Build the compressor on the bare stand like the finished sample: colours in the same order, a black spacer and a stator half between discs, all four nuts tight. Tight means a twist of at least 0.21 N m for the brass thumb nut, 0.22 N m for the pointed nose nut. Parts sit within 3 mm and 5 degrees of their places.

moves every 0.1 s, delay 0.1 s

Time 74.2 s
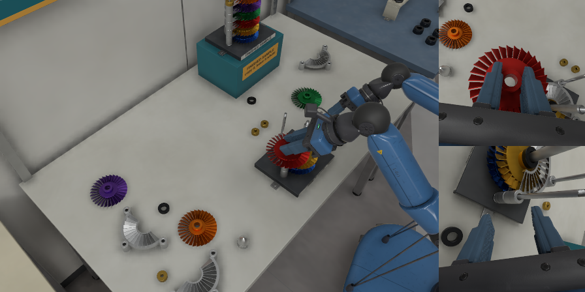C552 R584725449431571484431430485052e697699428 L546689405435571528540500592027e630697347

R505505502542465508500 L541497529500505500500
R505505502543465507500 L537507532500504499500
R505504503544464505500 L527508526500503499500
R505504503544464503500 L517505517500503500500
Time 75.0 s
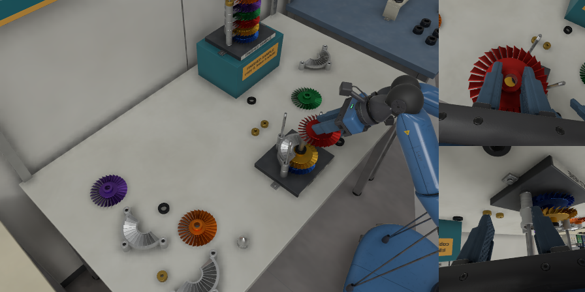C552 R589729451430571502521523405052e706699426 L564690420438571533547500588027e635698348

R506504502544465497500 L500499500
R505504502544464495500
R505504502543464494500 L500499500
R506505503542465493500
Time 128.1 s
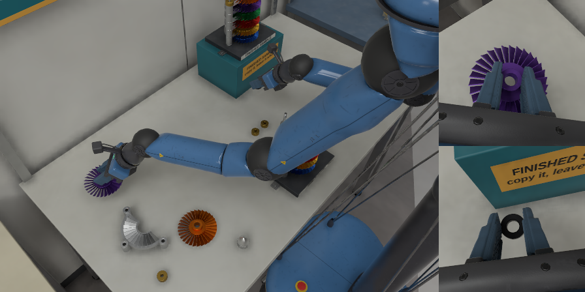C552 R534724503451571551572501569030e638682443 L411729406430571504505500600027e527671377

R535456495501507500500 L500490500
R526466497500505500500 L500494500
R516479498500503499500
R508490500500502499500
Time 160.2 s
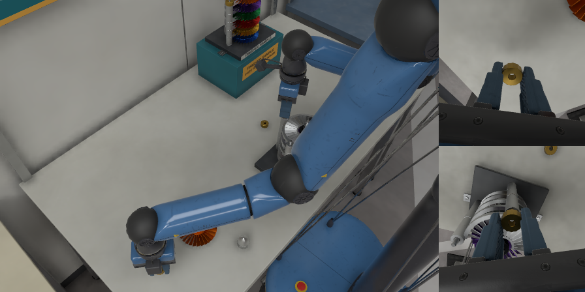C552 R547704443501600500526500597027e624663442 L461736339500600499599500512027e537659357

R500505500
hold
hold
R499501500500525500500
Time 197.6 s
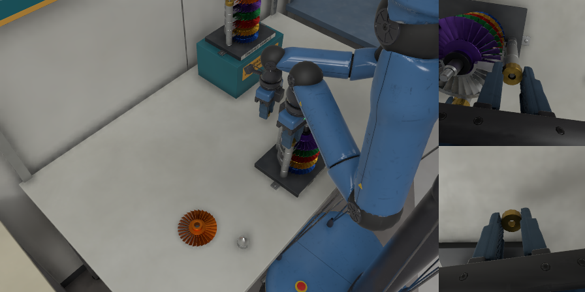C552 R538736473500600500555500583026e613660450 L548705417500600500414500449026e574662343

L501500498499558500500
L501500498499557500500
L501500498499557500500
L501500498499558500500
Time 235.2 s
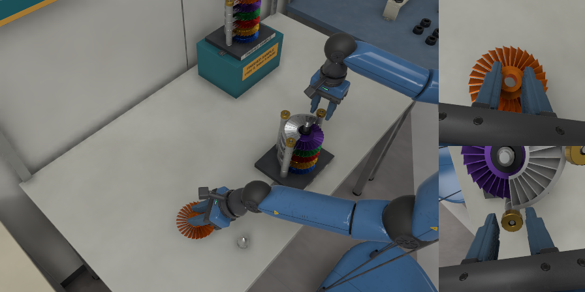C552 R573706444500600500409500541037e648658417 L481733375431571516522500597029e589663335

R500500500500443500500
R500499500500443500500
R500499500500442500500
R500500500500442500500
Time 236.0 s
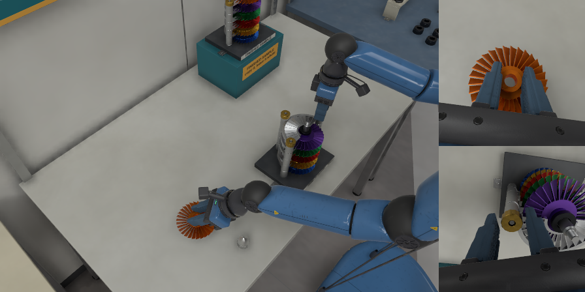C552 R573706444500600500479500402037e648658417 L481733375431571516522500597029e589663335

R500500499500442500500
R500500500500442500500
R500500500501443500500
R500499500501443500500
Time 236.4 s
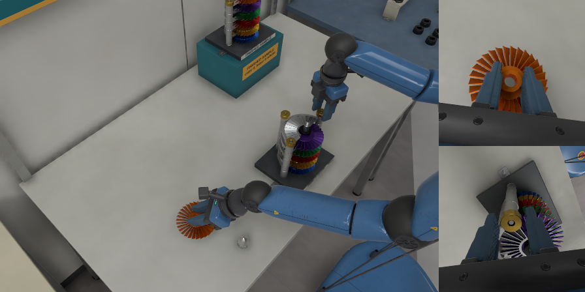C552 R573706444500600500563500422037e648658417 L481733375431571516522500597029e589663335

R500499500500442500500
R500500500500442500500
R501500500500443500500
R501500500500443500500
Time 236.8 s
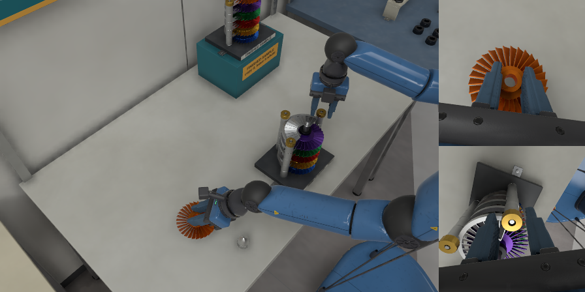C552 R573706444500600500600500500037e648658417 L481733375431571516522500597029e589663335

R500500500500446500463
R500500500500465500500
R500499500500490500500
R500499500500521500500
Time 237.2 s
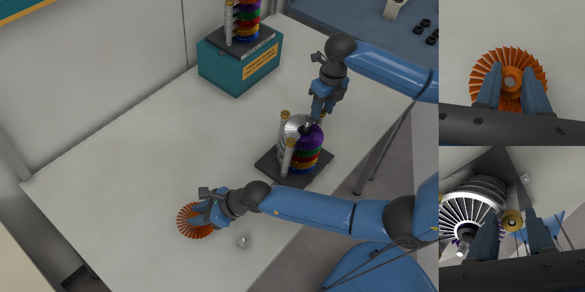C552 R573706444500600499587500550027e648658417 L481733375431571516522500597029e589663335

R500499499500546500500
R500499499500556500500
R500499500500558500500
R500499500500558500500
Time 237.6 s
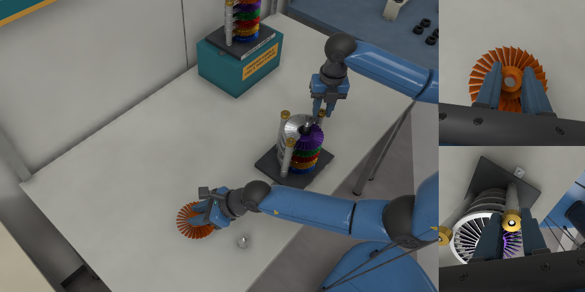C552 R573706444500600500596500474026e648658417 L481733375431571516522500597029e589663335

R500499500500558500500
R500499500500558500500
R500499500500557500500
R500499499500557500500
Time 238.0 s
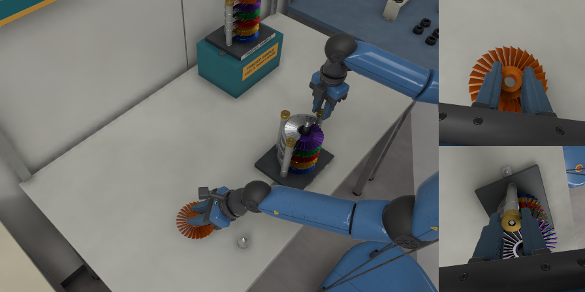C552 R573706444500600500540500408026e648658417 L481733375431571516522500597029e589663335

R500499499500558500500
R501499499500558500500
R501499499500557500500
R501499499500558500500
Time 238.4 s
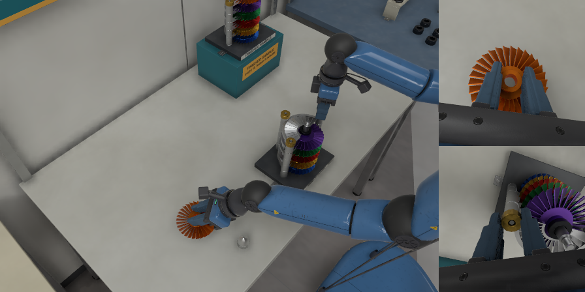C552 R573706444500600500454500411026e648658417 L480733375431571516522500597029e589663335

R501499499500558500500
R501499499500557500500
R500499499500558500500
R500499499500558500500
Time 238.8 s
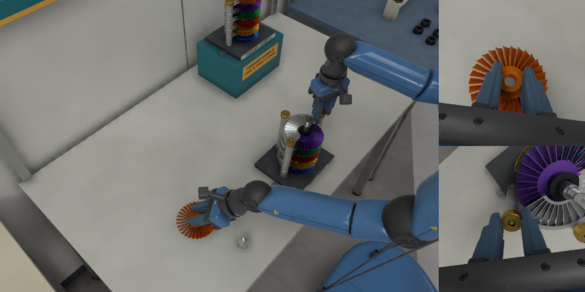C552 R573706444500600500402500481026e648658417 L480733375431571516522500597029e589663335

R500499499500558500500
R500499499500558500500
R500499499500557500500
R500499499500557500500
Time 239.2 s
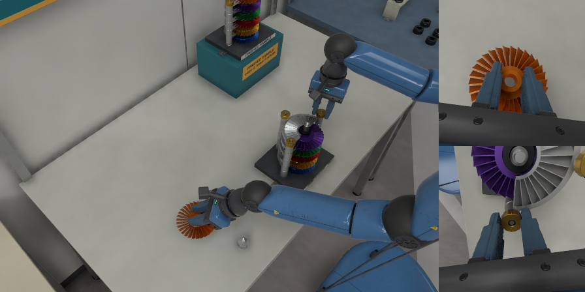C552 R573706444500600500423500564026e647658417 L481733375431571516522500597029e589663335

R500499499500558500500
R500499499500558500500
R500499499500554500514
R500499499500535500511
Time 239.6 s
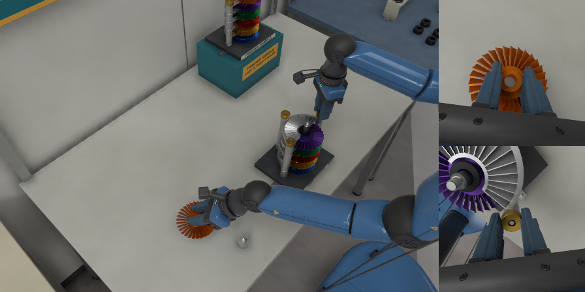C552 R573706444500600500500500600026e647658417 L481733375431571516522500597029e589663335

R500499499500510500500
R500499499500479500500
R500499500500453500500
R501500500500444500500
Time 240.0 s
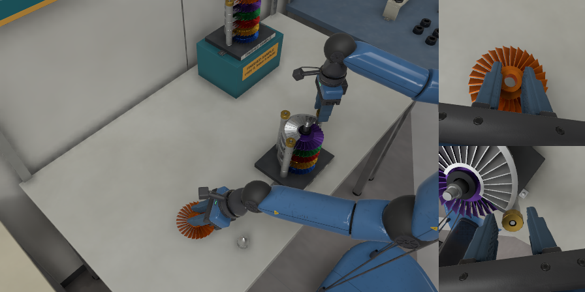C552 R573706444500600500475500597037e647658417 L481733375431571516522499597029e589663335

R501500500500443500500
R501500500500442500500
R500500500500442500500 L500499500
R500500500500442500500
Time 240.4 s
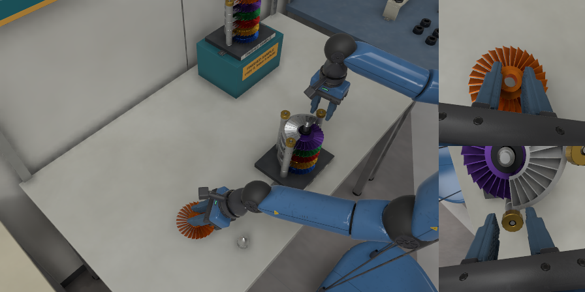C552 R573706444500600500409500541037e648658417 L481733375431571516522500597029e589663335

R500500500500442500500
R500500500500442500500
R500499500500443500500
R501499500500443500500
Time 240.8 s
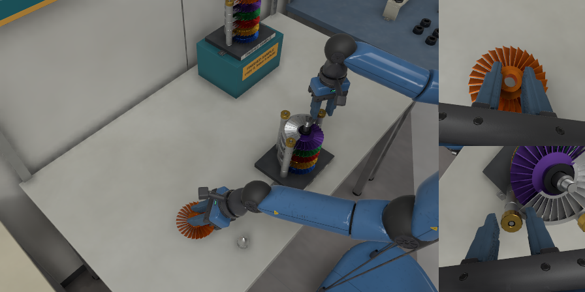C552 R573706444500600500411500455037e648658417 L480733375431571516522499597029e589663335

R501500500500442500500
R500500500500442500500
R500500500500443500500
R500499500500443500500
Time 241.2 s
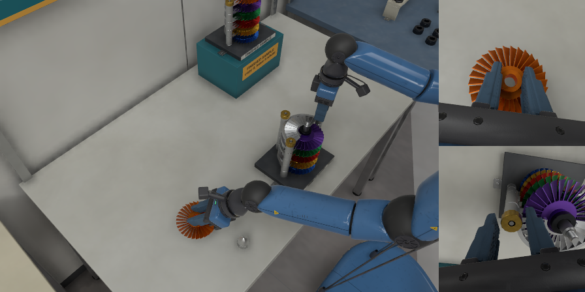C552 R573706444499600500479500402037e648658417 L480733375431571516522500597029e589663335

R500499500501442500500
R500500500501442500500
R500500500500443499500
R500499500500443500500
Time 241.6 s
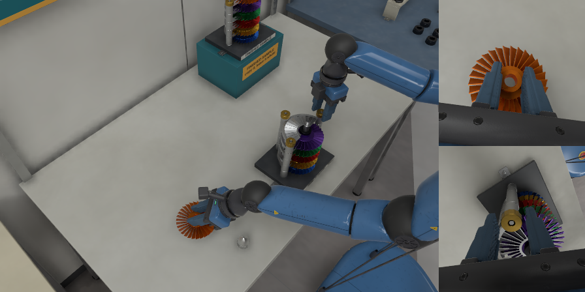C552 R573706444500600500563500422037e648658417 L480733375431571516522500597029e589663335

R500500500500442500500
R501500499500442500500
R501499499500443500500
R501500500500443500500
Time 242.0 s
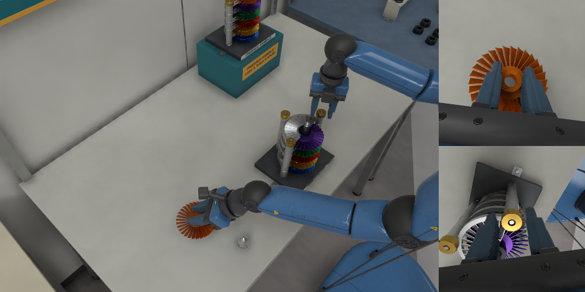C552 R573706444500600500600500500037e648658417 L480733375431571516522500597029e589663335

R500500500500446500462
R500499500500465500500
R500499500500486500500
R500500500
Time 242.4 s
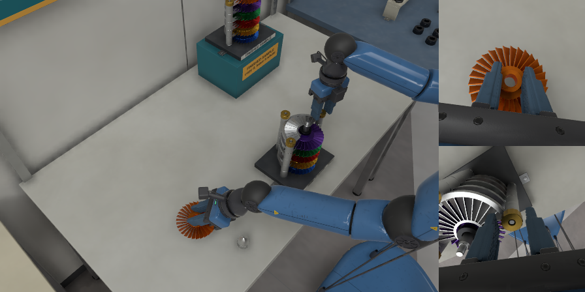C552 R573706444500600500585500552037e648658417 L480733375431571516522500597029e589663335

hold
hold
hold
hold
R500500500500525500500
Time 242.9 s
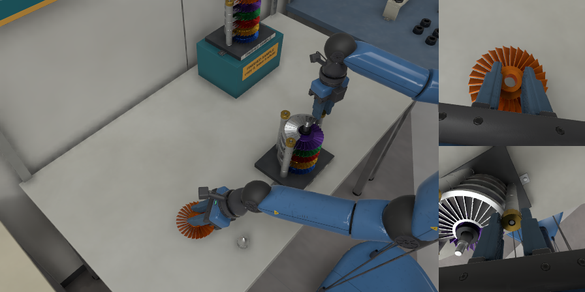C552 R573706444500600500585500552027e647658417 L480733375431571516522500597029e589663335

R500500500500549500500
R500500500500557500500
R500500500500558500500
R500500500500557500500
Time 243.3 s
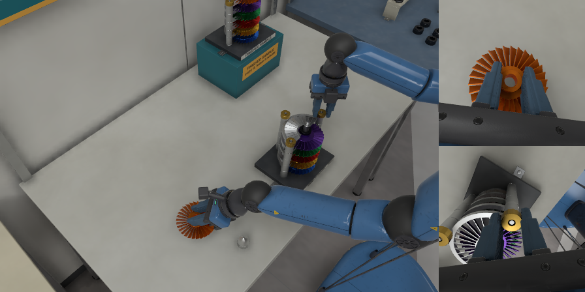C552 R573706444500600499596500473027e648658417 L480733375431571516522499597029e589663335

R500500500500557500500
R500500500500558500500
R501500500500558500500
R501500500500558500500
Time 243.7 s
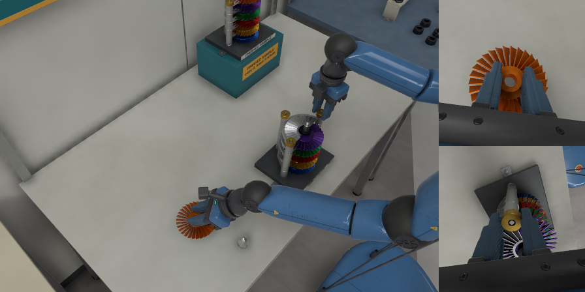C552 R573706444500600500540500408027e648658417 L480733375431571516522500597029e589663335

R501500500500558500500
R501500499500558500500
R501500499500558500500
R501500499500557500500
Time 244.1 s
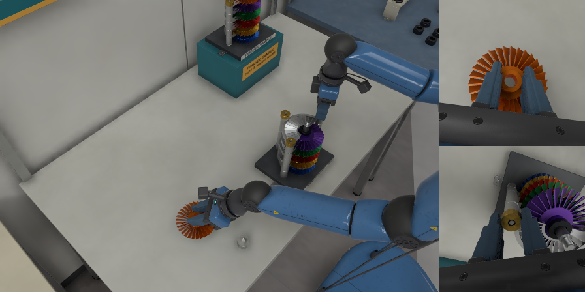C552 R573706444500600500453500412027e648658417 L480733375431571516522500597029e589663335

R501500499500557500500
R501500499500558500500
R501500499500558500500
R501500499500557500500
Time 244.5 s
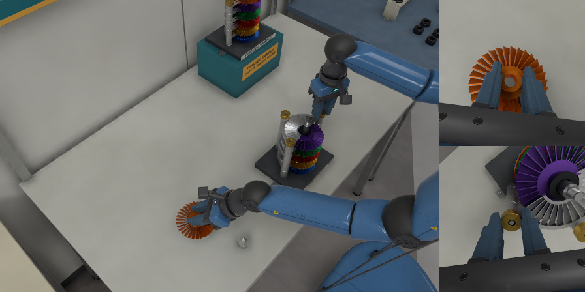C552 R573706444500600500402500481027e648658417 L480733375431571516522500597029e589663335

R501500499500557500500
R500500499500558500500
R500500499500558500500
R500500499500557500500
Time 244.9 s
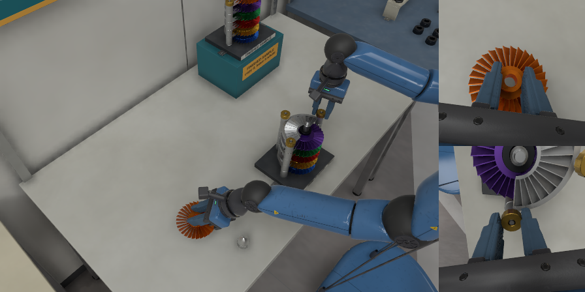C552 R573706444500600500424500565027e648658417 L481733375431571516522500597029e589663335

R500500499500557500500
R500500499500558500500
R500500499500554500515
R500500499500535500511
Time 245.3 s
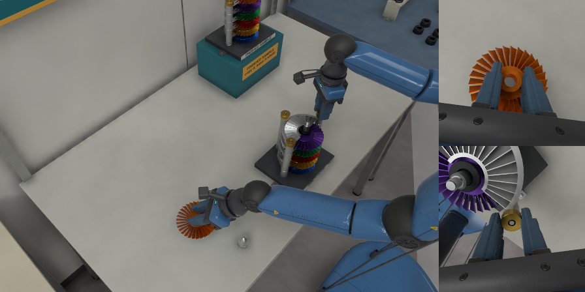C552 R573706444500600500500500600027e648658417 L480733375431571516522500597029e589663335

R500500499500510500500
R500500499500479500500
R500500500500454500500
R500499500500444500500
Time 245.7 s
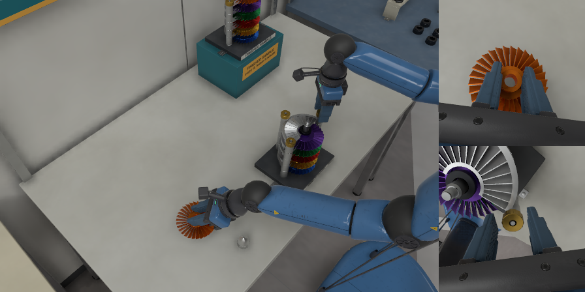C552 R573706444501600500475500597038e647658417 L480733375431571516522499597029e589663335

R500499501500442500500
R500500501500442500500
R501500500500443500500
R501500500500442500500
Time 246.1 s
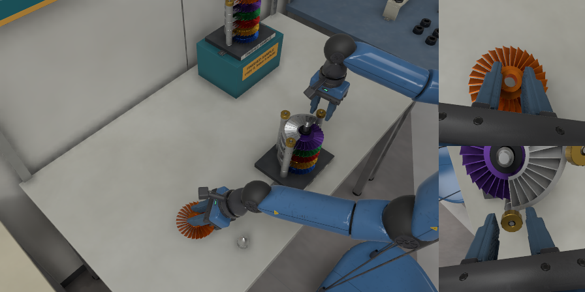C552 R573706444500600500409500541038e648658417 L480733375431571516522500597029e589663335

R500499500500442500500
R500499500500443500500
R500500500500443500500
R500500500500442499500
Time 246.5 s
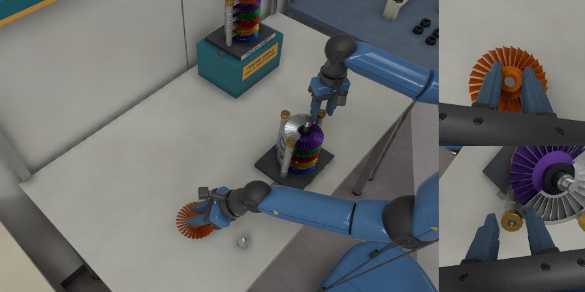C552 R573706444500600500411500455038e648658417 L480733375431571516522499597029e589663335

R500500500500442499500
R500500499500443500500
R501500499500443500500
R501499500500442500500
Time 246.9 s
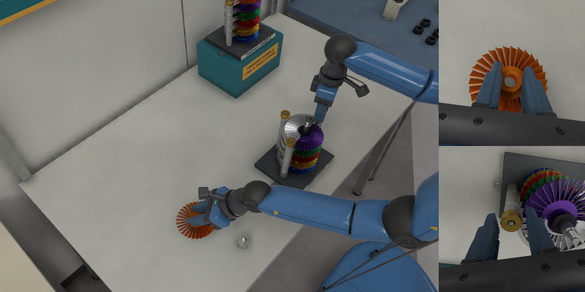C552 R573706444500600500479500402038e648658417 L480733375431571516522500597029e589663335

R500499500500442500500
R500500500500443500500
R500500500500442500500
R500500500500442500500
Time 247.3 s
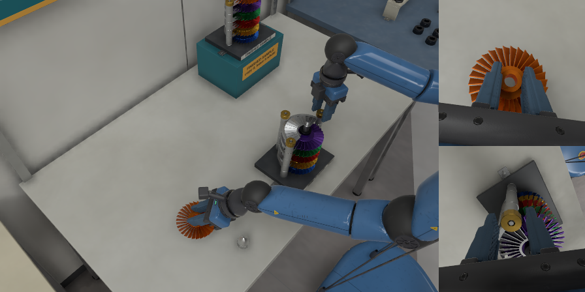C552 R573706444500600500563500423038e648658417 L480733375431571516522500597029e589663335

R500499500500443500500
R500499500500443500500
R500500500500442500500
R501500500500442500500
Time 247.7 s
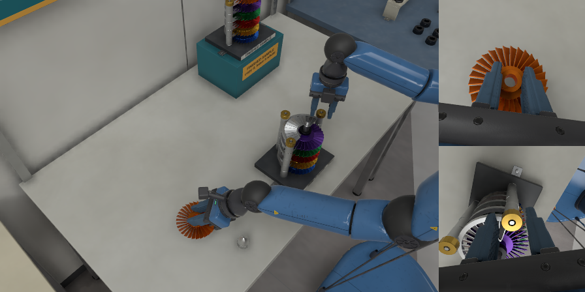C552 R573706444500600499600500501038e648658417 L480733375431571516522500597029e589663335

R501499500500446500462
R500500500500465500500
R500500500500490500500
R500500499500521500500
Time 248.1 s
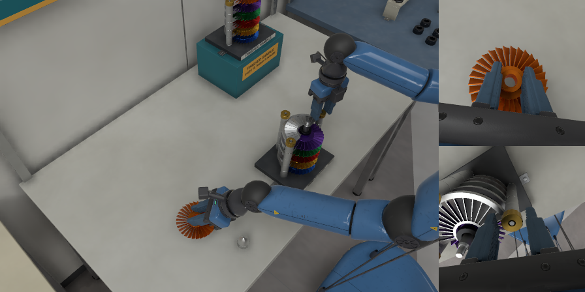C552 R573706444500600499586500550038e647658417 L480733375431571516522500597029e589663335

R500500499500545501500
R500500500500554501500
R500499500500556500500
R500499500500556500500
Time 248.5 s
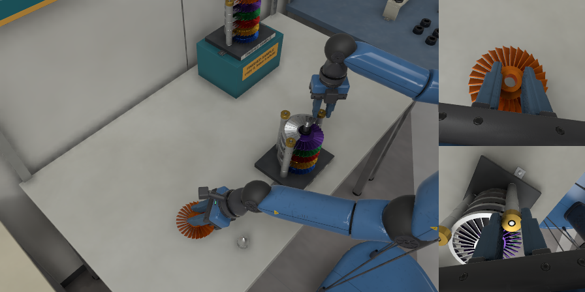C552 R573706444500600500597500476027e648658417 L480733375431571516522500597029e589663335

R500499500500557500500
R500499500500557500500
R500499500500556500500
R500499499500556500500
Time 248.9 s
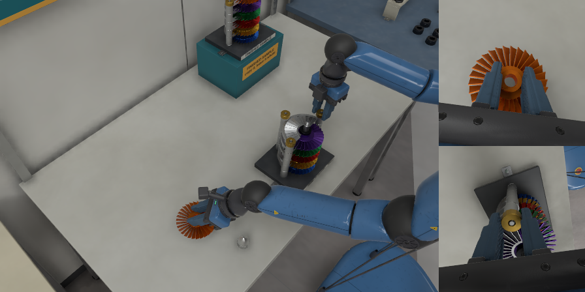C552 R573706444500600500544500410027e648658417 L480733375431571516522500597029e589663335

R501499499500556500500
R501499499500556500500
R501499499500556500500
R501500499500556500500
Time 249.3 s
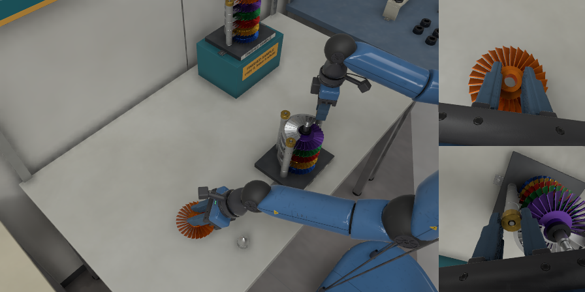C552 R573706444500600500460500409027e648658417 L480733375431571516522500597029e589663335

R501500499500556500500
R501499499500556500500
R501499499500557500500
R500499499500557500500
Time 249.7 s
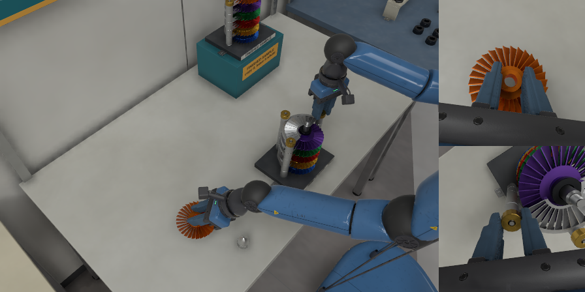C552 R573706444500600500404500472027e648658417 L480733375431571516522500597029e589663335

R500499499500556500500
R500499499500556500500
R500499500500557500500
R501499500500557500500
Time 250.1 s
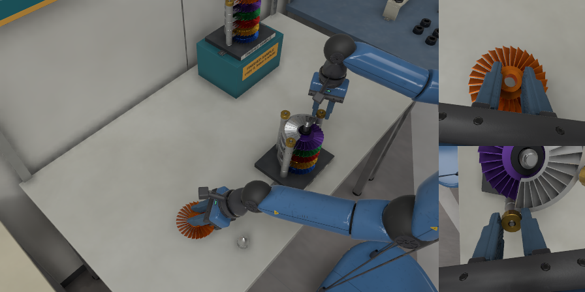C552 R573706444501600500416501554026e647658417 L480733375431571516522500597029e589663335

R501499500500554500500
R501500500500534500500
hold
R501500499500502500500
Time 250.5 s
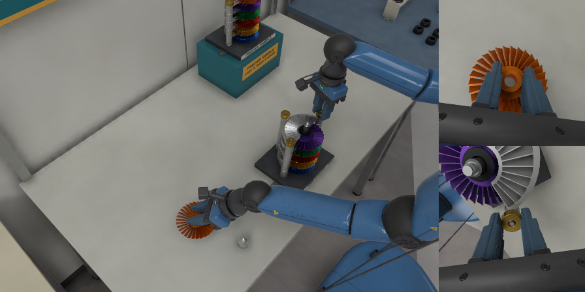C552 R573706444500600500453500588026e647658417 L480733375431571516522500597029e589663335

hold
R501500499500502500500
R501500499500511500500
R501500499500519500500
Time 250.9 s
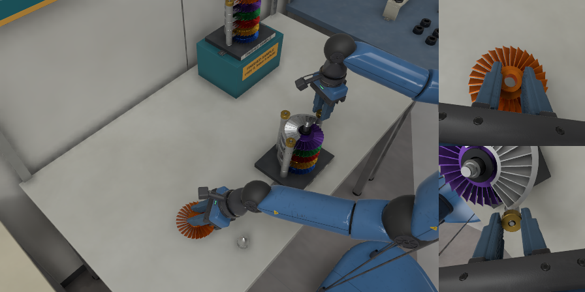C552 R573706444500600500459500591026e648658417 L480733375431571516522500597029e589663335

R501500500500515500500
hold
hold
R501500499500501500516
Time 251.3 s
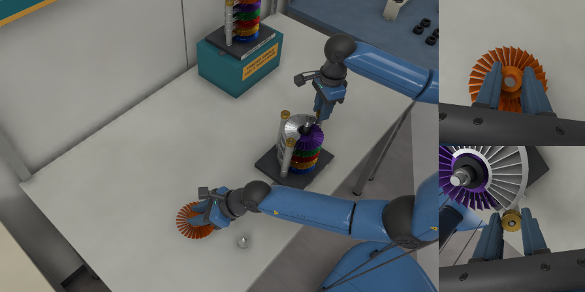C552 R573706444500600500471500596027e648658417 L480733375431571516522499597029e589663335

hold
hold
hold
R500499500
hold
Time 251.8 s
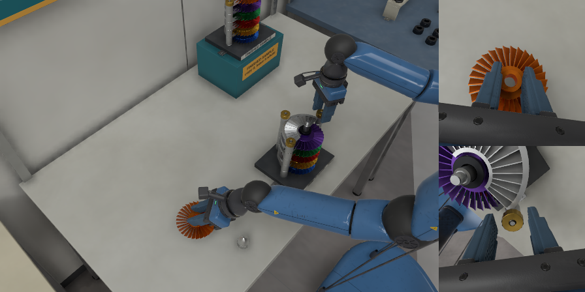C552 R573706444500600500471500596043e648658417 L480733375431571516522500597029e589663335

R499498500 L501499501499501500500
R500494500 L507494504499502500500
R501488501501501501500 L514487508500503500500
R504482505501504505500 L526476514500507501500
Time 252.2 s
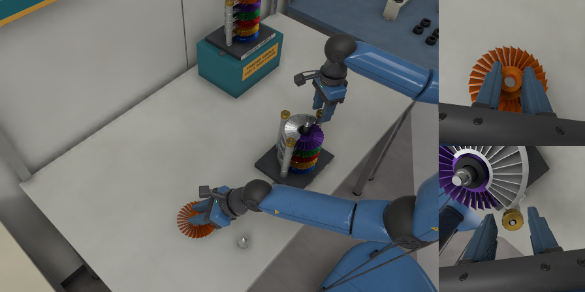C552 R573705444500600500472500596043e648658417 L483731376432571517524500597029e592663334

R507481509501507510500 L537466520500510501500
R511488515502511517500 L544461523500511500500
R514496521502514524500 L547459526501512500500
R515504523501516527500 L547458527501512500500
